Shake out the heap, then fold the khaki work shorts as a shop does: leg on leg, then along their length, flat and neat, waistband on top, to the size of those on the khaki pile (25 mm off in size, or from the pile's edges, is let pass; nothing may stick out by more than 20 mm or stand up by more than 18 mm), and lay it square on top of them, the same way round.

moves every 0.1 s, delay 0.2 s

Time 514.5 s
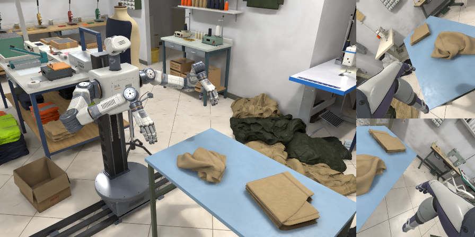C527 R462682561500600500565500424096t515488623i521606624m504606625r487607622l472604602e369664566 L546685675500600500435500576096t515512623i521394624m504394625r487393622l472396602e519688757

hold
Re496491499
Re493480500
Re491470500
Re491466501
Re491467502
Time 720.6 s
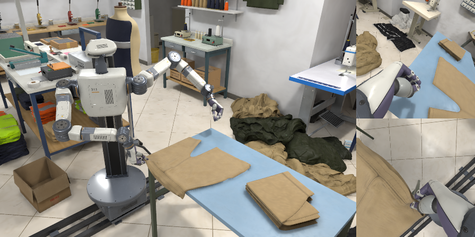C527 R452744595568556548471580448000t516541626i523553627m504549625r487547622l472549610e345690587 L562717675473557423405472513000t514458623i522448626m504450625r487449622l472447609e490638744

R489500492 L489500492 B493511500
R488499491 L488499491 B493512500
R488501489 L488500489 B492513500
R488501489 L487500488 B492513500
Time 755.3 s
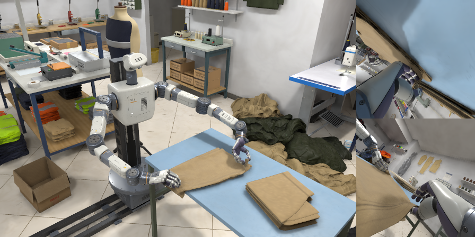C527 R497741538577564493564423495025t515527624i521568627m504567626r487563622l472570610e384716592 L597739586541517410579444525024t515473624i521431626m504436624r487433622l472432609e542702693

Rt500501500m500499500 Lt500499500i500501499
Rt500501500 Li500504499m500498501
Li500505500m499500502
Li500505500
Li500504501m499502501
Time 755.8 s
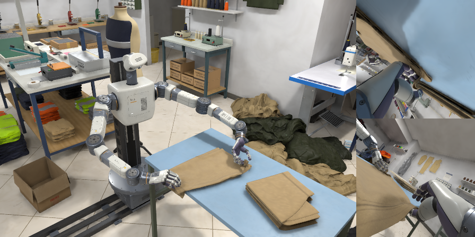C527 R497741538577564493564423496027t515526624i521568626m504568625r488568621l473570609e384716592 L597739586541517410579444525031t515474624i521428624m505427625r487433621l473430609e542702693

Li500503500m499502500
Li500502501m500503500
Li500500501m500503499
hold
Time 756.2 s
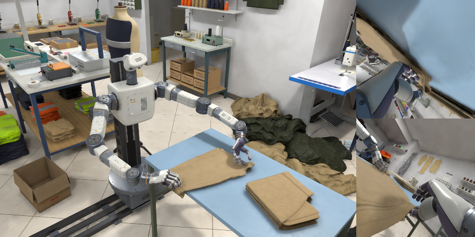C527 R497741538577564493564423496027t515526624i521568626m504567625r488568621l473570609e384716592 L597739586541517410579444525028t515474624i521433625m504429626r487433621l473430609e542702694

hold
Lm500501500
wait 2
R498500499 L500495502500501498500
R495500498 L499489504500503495500
R492499497 L498482507499506492500
R490499497 L497479508499508489500
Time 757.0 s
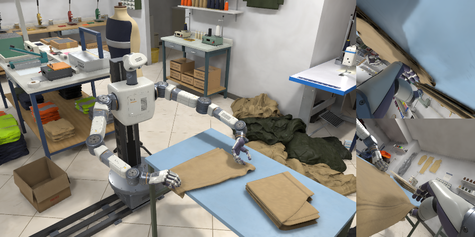C527 R497741538577564493564423496027t515526624i521568626m504567625r488568621l473570609e384716592 L597738586540516410578442524026t515474624i521433626m504433625r487433621l473430609e543702694

R490499497 L496477509499509486500
R491500497 L495477509499510483500
R492500498 L494479509499510482500
R492500498500499501500 L494481508500509481500
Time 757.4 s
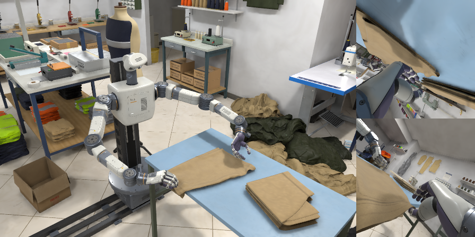C527 R493741537577564493564423496027t515526624i521568626m504567625r488568621l473570609e382715591 L596731589534511407572433518026t515474624i521433626m504433625r487433621l473430609e547699701

R493500498 L493483508500509481500
R494500498500499500500 L492485507500509481500e507487516
R495500498 L492486506500509481500
R495500498501499500500 L493487505500509480500
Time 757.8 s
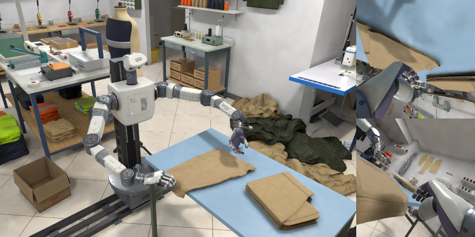C527 R490741536576564494564423496027t515526624i521568626m504567625r488568621l473570609e380715591 L593723592524503403555417511026t515474624i521433626m504433625r487433621l473430609e551694709

R496500498 L493488506500509480500
R496500498500499500500 L492489505500509481500
R497500499 L492489505500509481500
R496500499 L492489504501509481500
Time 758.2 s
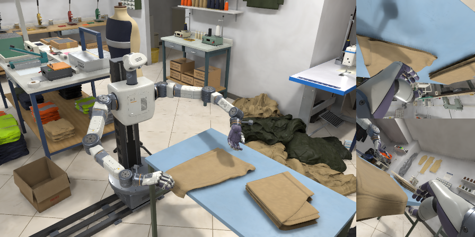C527 R488741535576564495564423496027t515526624i521568626m504567625r488568621l473570609e379714591 L589718594511498401530405505026t515474624i521433626m504433625r487433621l473430609e553690715

R497500499500499500500 L492490505501509481500
R497500499 L491490505500509481500
R497500499 L491492505500509480500
L491491504500509480500
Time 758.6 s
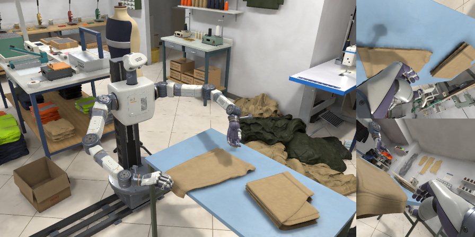C527 R487741535577564496564423497027t515526624i521568626m504567625r488568621l473570609e379714591 L586714596498498400506400502026t515474624i521433626m504433625r487433621l473430609e554688719

R497500499500499500500 L490491503500508480500e501490509
L490491503500508481500e501490508
R498500499 L490491503499508481500e501491508
R498500500 L489491503500508480500
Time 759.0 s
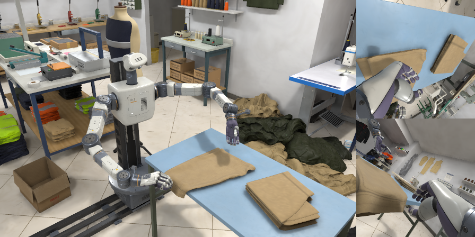C527 R486741535577564496564423498027t515526624i521568626m504567625r488568621l473570609e379714591 L582710597487500401480402503026t515474624i521433626m504433625r487433621l473430609e554685723

R498500499 L488491503500508480500
R498500499500499500500 L487490502500508480500
R498500499 L487492502500508481500
L486492501499508481500
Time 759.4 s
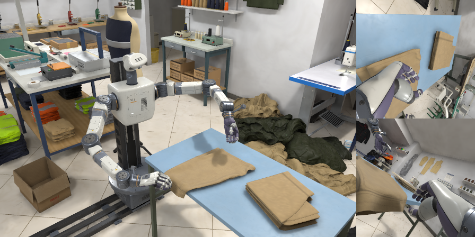C527 R485741534577564497564423498027t515526624i521568626m504567625r488568621l473570609e378714591 L577707599477505403455411506026t515474624i521433626m504433625r487433621l473430609e555681726

R498501500 L486492501499508481500
L485493500500508480500
R498501500500499500500 L485492500500508480500e499490504
R499500499 L485493500500508480500
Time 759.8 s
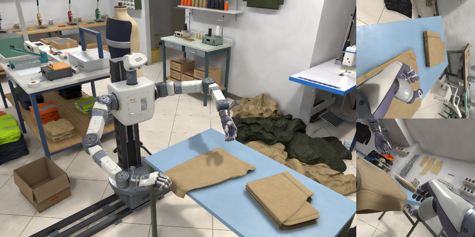C527 R485741534577564497564423499027t515526624i521568626m504567625r488568621l473570609e379714591 L571704599469511406435425513026t515474624i521433626m504433625r487433621l473430609e555679729

R499500499 L485494500500508480500
R499500500 L485495500500507481500
L489496499499505488500
hold
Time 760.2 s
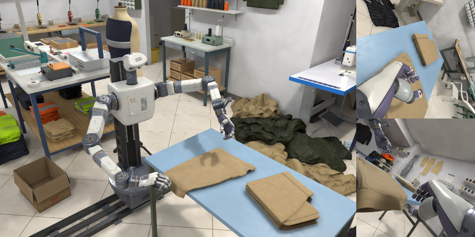C527 R484741534577564498564423499027t515526624i521568626m504567625r488568621l473570609e379714591 L565702599463521409419445520026t515474624i521433626m504433625r487433621l473430609e554676730

hold
L500501500500500500500
hold
L500500500
Rt500488500i500512500m500512500r500512500l500512500 L497499500500502496500t500512500i500488499m500488500r500488500l500488500
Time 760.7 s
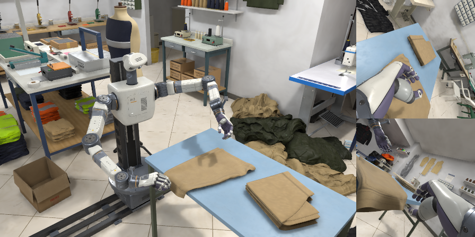C527 R484741534577564498564423499027t515526624i521568626m504567625r488568621l473570609e379714591 L563702599462523410416451523026t515474624i521433626m504433625r487433621l473430609e554676730

R499501499t500485500i500515500m500515500r500515500 L491498500500504489500t500515500i500485499m500485500r500485500l500486500
R498501499500499500500r500512500 L485497499500507483500i500487500l500488500
Rr500506500l500505500 L482497499500508481500i500494500
R499500500l500504500 L481497498500507480500l500498500e499496499
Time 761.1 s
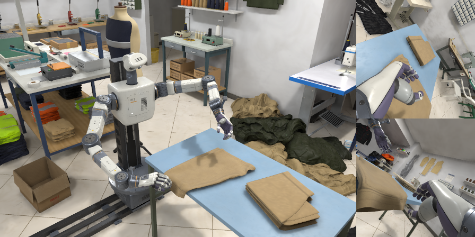C527 R484741534577564498564423499045t515517625i521577626m504577625r488577622l473579609e379714591 L562701599461525411414456525044t515482624i521424625m504423625r487423622l472421609e554676730

R499500500 L481498498499506480500
R499500500500499500500 L480499498499505479500
R498501499 L480499498499505479500
L480500497499505479500
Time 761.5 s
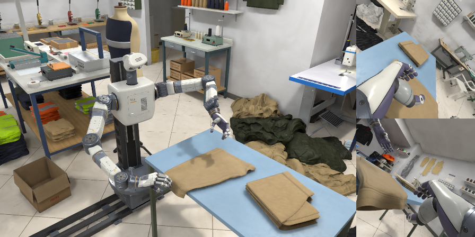C527 R483742534577564499564423500057t515511624i521582626m504582625r488583622l473585609e379714591 L555701599461535415408479533056t515489624i521418625m504418625r487418621l472415609e554675730

R499501500 L479500496499505479500
R499500500 L478501495499504480500
R498501499500499500500 L477501495499504480500
L476501494499505480500e499501490
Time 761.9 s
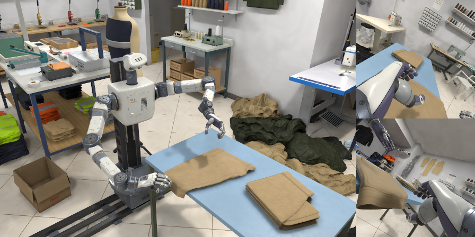C527 R483742534577564499564423500057t515511624i521582626m504582625r488583621l473585609e379714591 L548701598467545417408505539056t515489624i521418625m504418625r487418621l473415609e554677729

R499501500 L475501494499505479500e498499488
R499500501 L474502493499505479500e498500487
R498501500500499500500 L472502493499504479500e497502483
L471503493499504479500e497499484
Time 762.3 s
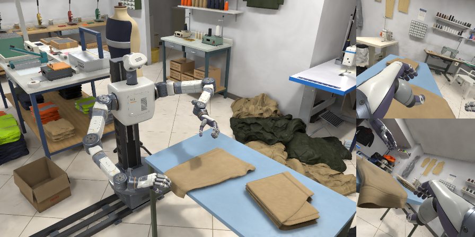C527 R482742533577564500564423501057t515511624i521582626m504582625r488583622l473585609e380714591 L540702596474551418414527544056t515489624i521418625m504418625r487418621l473415609e554678725

R499501499 L470503492499505479500
R499501500 L469504492499505480500
R498501499500499500500 L468504492499505480500
L464505491499503480500e491496473
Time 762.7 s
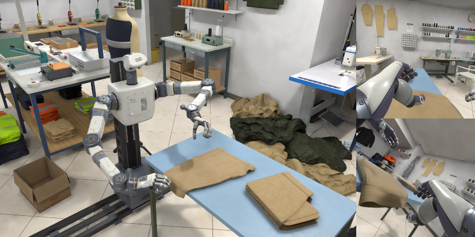C527 R482743534577564501564423502057t515511624i521582626m504582625r488583622l473585609e380714591 L529703593486556419430552549056t515489624i521418625m504418625r487418621l473415609e553678718

R498502499500499500500 L459506490500500480500e486494464
R498502500500499500500 L453510488500496482500e479495452
R497502499500499500500 L448516486501493485500e473501444
R498502499500498500500 L447521485500491487500e467506440
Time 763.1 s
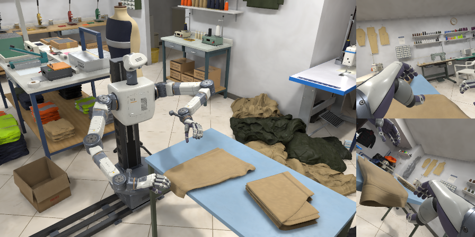C527 R481743533577564501564423502057t515511624i521582626m504582625r488583621l473585609e381714591 L516705590498558419448569551056t515489624i521418625m504418625r487418621l473415609e549677708

R499503499 L447523485500491488500e461511440
R499503499 L448525486500491489500e456514443
R498503499500499500500 L448526486501491489500e451517446
R498503499500498500500 L449528487504490489500e446519450
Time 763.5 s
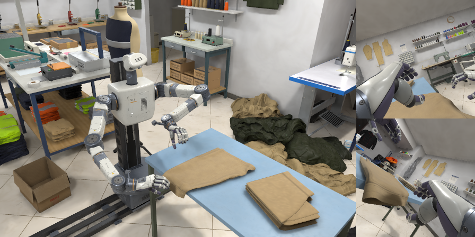C527 R480744533577564503564423503057t515511624i521582626m504582625r488583621l473585609e382715591 L497712584517557420457578546056t515489624i521418625m504418625r487418621l473415609e538678686

R498504500 L452528488508487491500
R498504500 L457527490510486494500e448531464
R497504500500499500500 L465524492511487496500e457541476
R498503499 L473522494509490497500e465541484
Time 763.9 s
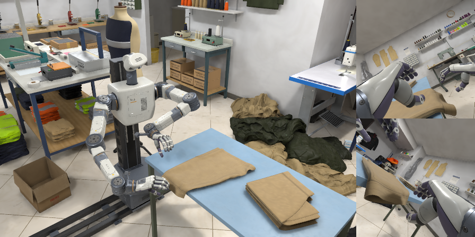C527 R480745533577564504564423505057t515511624i521582626m504582625r488583621l473585609e384715591 L478722579535557426462581544056t515489624i521418625m504418625r487418621l473415609e518685667

R500503500 L481517495507492498500e473535491
L487512497504495498500e482524495
L494505498
hold
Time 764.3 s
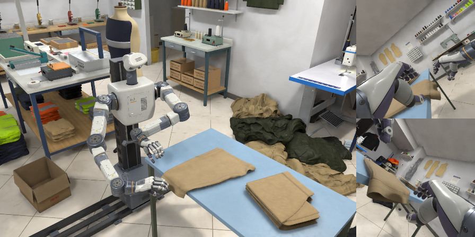C527 R479746533577564505564423505057t515511624i521582626m504582625r488583621l473585609e385715592 L467731577548564439459577548056t515489624i521418625m504418625r487418621l473415609e504700660

L501499500500500500500
hold
Rt500495500i500506500m500506500r500506500l500505500 L500500500t500505500i500494500m500494500r500494500l500495500
R500501500t500488500i500512500m500512500r500512500l500509498 L501503498t500512500i500488500m500488500r500487500l500492498
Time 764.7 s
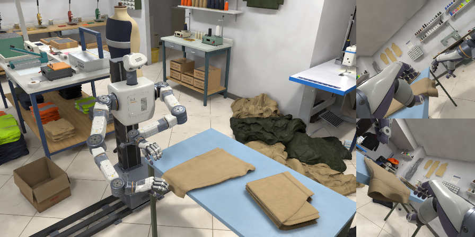C527 R479747533577564505564423505057t515511624i521582626m504582625r488583621l473585609e385716592 L466732577550564442458577549056t515489624i521418625m504418625r487418621l473415609e501703659

R500503501500500499500 L502506497501499501500e500510502
R500505502500501497500l500505498 L503510495501498501500t500507500l500495498e498519503
R500506502500501496500 L504513493501497502500e496525504
R501507503501502495500 L506516491501497502500e494527504
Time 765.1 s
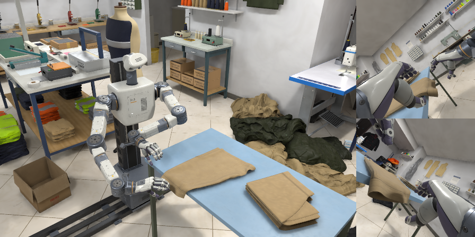C527 R479747533577564505564423505072t515504625i521591626m504591625r487591622l473591608e385716592 L466732576550564442458577549072t515496624i521409625m504409625r487409622l473410609e501704659

R503507504501502494500 L508518489502497502500e494526505
R505507506500502494500 L510519488502496501500e492525505
R507506506500502495500 L511519488502496501500e490523504
R510505507500502495500 L511518488502496502500e490522505
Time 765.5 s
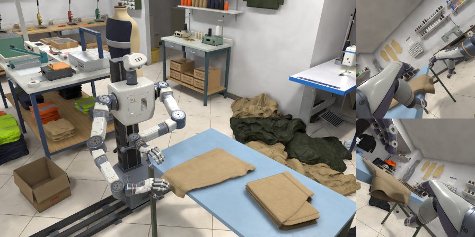C527 R480749534581559504559419503081t515499624i521594626m504594625r487595622l472595607e385719593 L468738573550567446454574549080t515501624i521406625m504406625r487405621l473406607e499713661

R514505508500502496500 L513518488501496502500e491517504
R517504510500502496500 L514516488501496501500
R520504511500502496500 L515514487501496501500
R522502511 L515510486
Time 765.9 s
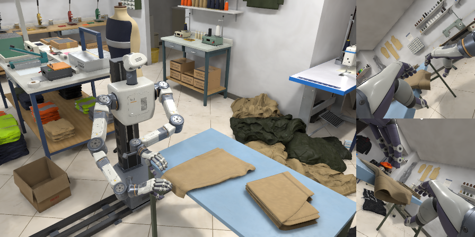C527 R483751537585553502553415502081t515499624i521594626m504594625r487595622l472595607e385723595 L473745569552570450450572548080t515501624i521406625m504406625r487405621l473406607e496721662

R523501510500501498500 L517507486
R523500508500501498500 L518504486
R523500507 L517502486
R521500504500501499500 L515501487500500500500
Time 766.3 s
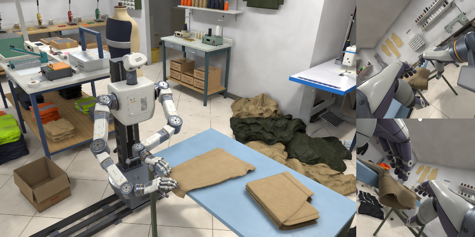C527 R491752540587550500550413501081t515499624i521594626m504594625r487595622l472595607e388726596 L479750564553571453447571547080t515501624i521406625m504406625r487405621l473406607e493723662

R518499503 L512501489
R514500502 L509500492
R510500502500501500500 L506500495
L504499497
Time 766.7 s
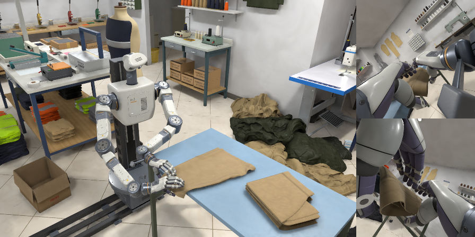C527 R500752543587549499549413500081t515499624i521594626m504594625r487595622l472595607e395727598 L485751559553571453447571547080t515501624i521406625m504406625r487405621l473406607e493722662

hold
hold
hold
R500500500t500506500i500495500m500494500r500494500l500494502 Lt500493500i500506500m500506500r500507500l500506502
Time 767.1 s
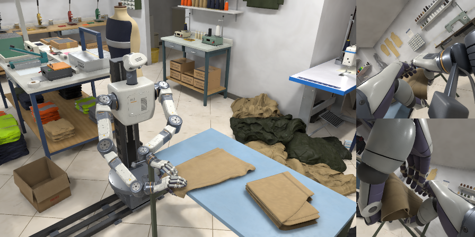C527 R502752543587549499549413500081t515499624i521594626m504594625r487595622l472595607e397727598 L487751557553571453447571547080t515501624i521406625m504406625r487405621l473406607e493721662

R500499500t500512500i500489500m500488500r500488500l500488502 L499499500t500487500i500512500m500512500r500513500l500512502
R500498499t500512500i500489500m500488500r500488500l500488501 L499498500t500487500i500512500m500512500r500513500l500512501
R499497499t500511500i500489500m500488500r500488500l500491500 L498497501t500488500i500512500m500512500r500512500l500509500
R499496499t500510500i500489500m500488500r500488500l500491499 L498497501t500489500i500512500m500512500r500512500l499509499
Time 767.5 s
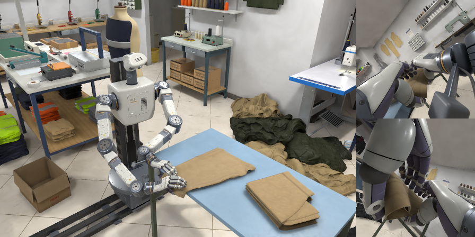C527 R502752543587549498549413500070t515504624i521589626m504589625r488589622l473588610e397727598 L487750557553571453447571547068t515495624i521412625m504411625r487411621l473412610e493721662

R499495499t500510500i500489500m500495500r500495500l500495500 L498496501t500494500i500503500m500507500r500505500l500503500
R499495499t500508500i500494500m500495500r500495500l500496500 L498496501t501488498i500506499m500503499r500505500l500504500
R499495499t500503500i500496500m500497500r500497500 L498495501t502475494i500513497m500506498r500505500l500504500
R499495499t500499500i500499500m500499500r500496500l500497500 L499496501t503467489i499520495m500509497l500505500e502495498
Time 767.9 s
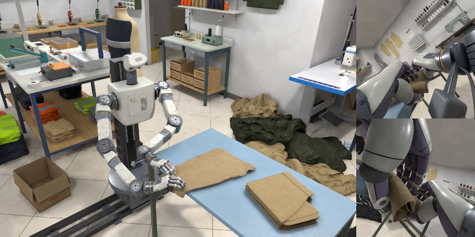C527 R502750543587549498549413500041t515518625i521573626m504575625r488575622l473575609e396726598 L486749558553571453447571547041t515481624i521425625m504426625r487425621l473424609e493721661

R499494499t501511498i500492499m500497499r500493500l500493500 L498495501t502474491i499516496m500510498r500506500l500506500
R499495499t502523494i500487497m500494498 L498496502t500490497i500508499m500507499r500507500l500507500
R499495498t502523494i500487497m500493498r500495500 L498496502t499502502i500504500m500503501r500506500l500506500
R499495498t501510497i500493498m500495499r500495500l500496500 L498496501t499505503i500503500r500506500l500506500
